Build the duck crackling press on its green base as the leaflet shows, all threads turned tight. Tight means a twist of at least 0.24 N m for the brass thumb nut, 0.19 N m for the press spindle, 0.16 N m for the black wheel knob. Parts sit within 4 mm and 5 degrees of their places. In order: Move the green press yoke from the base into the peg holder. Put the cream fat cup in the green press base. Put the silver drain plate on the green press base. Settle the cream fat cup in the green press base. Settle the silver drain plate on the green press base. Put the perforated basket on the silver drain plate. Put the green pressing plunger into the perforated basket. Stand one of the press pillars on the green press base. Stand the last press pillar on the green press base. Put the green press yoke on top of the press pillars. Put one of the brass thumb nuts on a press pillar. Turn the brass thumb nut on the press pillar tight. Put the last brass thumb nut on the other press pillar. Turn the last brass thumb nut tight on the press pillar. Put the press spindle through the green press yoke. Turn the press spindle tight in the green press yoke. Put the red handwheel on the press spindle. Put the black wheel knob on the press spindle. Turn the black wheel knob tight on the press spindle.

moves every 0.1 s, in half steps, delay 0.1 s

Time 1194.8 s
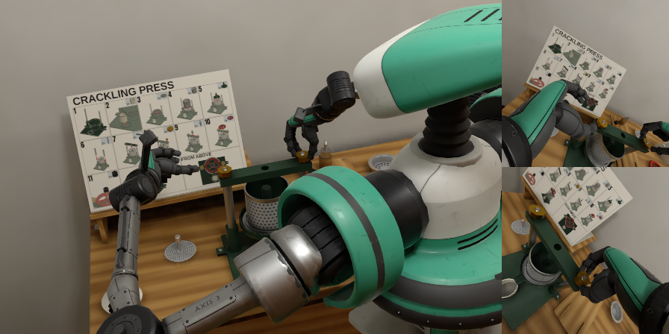C533 R516679533500600500438500578023t507528623i525565625m507566624r490543556l478542551e616646530 L450661507567542561567500426053t514487625i523420626m506419626r490460566l479461560e449652376

R500500500500492500500
Rt520526491m499488496
hold
Rt519526490i497488496
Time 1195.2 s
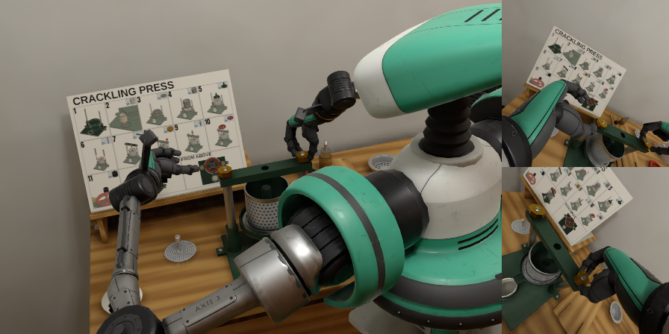C533 R516679533500600500435500576023t509528623i525565625m507566624r490543556l478542551e616646529 L450661507567542561567500426053t514487625i523420626m506419626r490460566l479461560e449652376

hold
Rt511513497i498494498m499494498
Rt500501500i501500500m500500501
Rt500499500i500501500m500501500
R499500497t501499500i500502500m500502500
Rt502498500i500502500m500502499
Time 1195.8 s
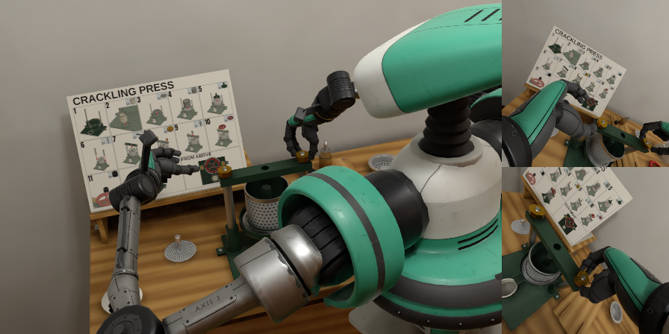C533 R516679533500600500436500577027t507526623i525567625m507567625r490543556l478542551e616646529 L450661507567542561567500426053t514487625i523420626m506419626r490460566l479461560e449652376

Rt502498500i500503500m500503500
Rt504492500i500507500m500508500r500498504l500499503
Rt505492501i499506501
Rt504495501m500504501r500498507l501498506
